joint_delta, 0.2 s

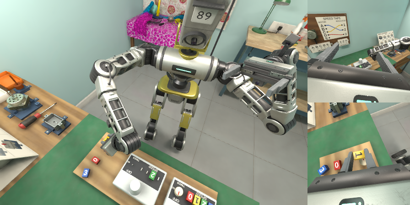R joints 102 19 -123 75 -88 107 157, 480 -254 69, -20 -67 -71, -96 29 0, 31. L joints 65 49 4 139 -99 83 19, 350 171 445, 77 -63 -7, -62 -74 -25, 110. Torso joints 324. Base. Camera 711 -8 678, -65 -13 -75, -28 96 8

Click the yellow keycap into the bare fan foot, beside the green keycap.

R536493501609433460432490 B500500500
